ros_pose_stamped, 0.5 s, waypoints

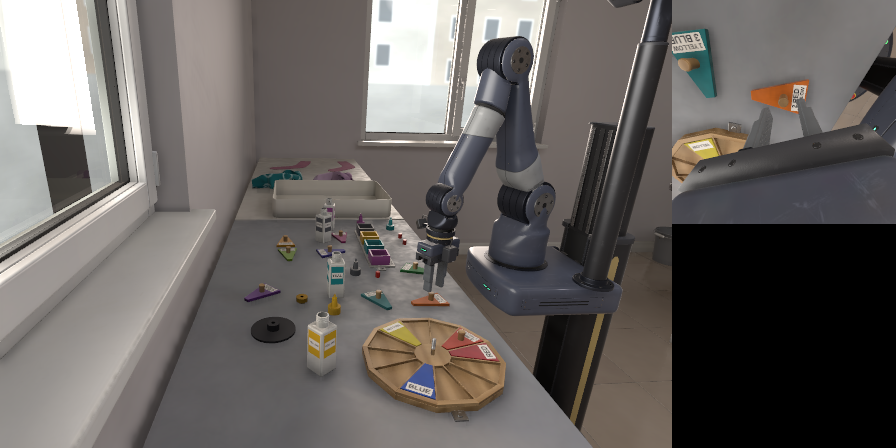R 316 82 54, 1 0 -100, -84 -54 -1, 37. Base. Camera 678 1009 531, -11 -94 -32, -99 10 3
pose: {position: {x: 0.3165, y: 0.0815, z: 0.0540}, orientation: {x: -0.876, y: 0.482, z: -0.004, w: 0.004}}
gripper: {position: 0.0374}
base: {forward: 0.0000, left: 0.0000, turn_left: 0.000}

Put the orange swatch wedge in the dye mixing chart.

pose: {position: {x: 0.3172, y: 0.0795, z: 0.0179}, orientation: {x: -0.877, y: 0.480, z: -0.001, w: 0.001}}
base: {forward: -0.0003, left: -0.0001, turn_left: 0.000}
